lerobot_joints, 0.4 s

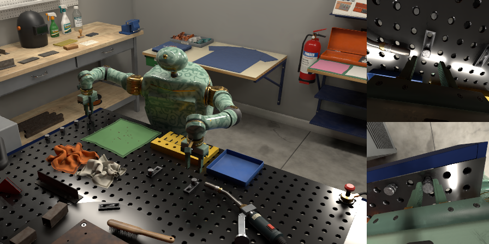R joints 115 124 -81 136 -129 129 -108, 259 -485 38, 0 -1 -100, -96 26 0, 25. L joints 115 31 -81 56 136 -131 58, 673 280 97, 0 -1 -100, -27 -96 1, 50. Torso joints 166. Base. Camera 1964 664 1026, -84 -28 -47, -32 95 1
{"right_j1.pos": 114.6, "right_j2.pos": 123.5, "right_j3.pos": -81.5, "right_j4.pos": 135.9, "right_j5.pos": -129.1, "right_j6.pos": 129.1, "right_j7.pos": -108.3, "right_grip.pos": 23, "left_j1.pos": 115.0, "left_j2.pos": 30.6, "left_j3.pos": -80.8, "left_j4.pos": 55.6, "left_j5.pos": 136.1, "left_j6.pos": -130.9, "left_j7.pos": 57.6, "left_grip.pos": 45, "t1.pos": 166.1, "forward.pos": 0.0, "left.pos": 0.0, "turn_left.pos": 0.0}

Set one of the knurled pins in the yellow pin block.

{"right_j1.pos": 112.4, "right_j2.pos": 121.5, "right_j3.pos": -73.1, "right_j4.pos": 134.2, "right_j5.pos": -128.5, "right_j6.pos": 136.3, "right_j7.pos": -111.9, "right_grip.pos": 11, "left_j1.pos": 114.8, "left_j2.pos": 30.5, "left_j3.pos": -80.7, "left_j4.pos": 55.6, "left_j5.pos": 135.9, "left_j6.pos": -130.7, "left_j7.pos": 57.4, "left_grip.pos": 45, "t1.pos": 167.2, "forward.pos": 0.0, "left.pos": 0.2, "turn_left.pos": 0.0}
